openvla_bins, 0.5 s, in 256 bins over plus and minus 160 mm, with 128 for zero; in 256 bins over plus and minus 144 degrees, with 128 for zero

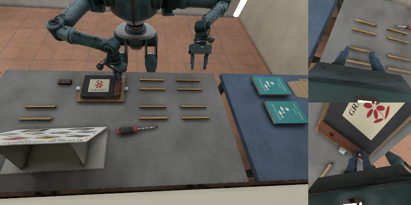R -208 -147 852, -8 52 85, -82 -52 24, 16. L 246 -194 822, -1 97 25, -100 1 -8, 60. Base. Camera 1583, 7 -52 -85

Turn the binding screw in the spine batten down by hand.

128 128 128 130 116 109 37 128 128 128 128 128 128 139 128 128 128
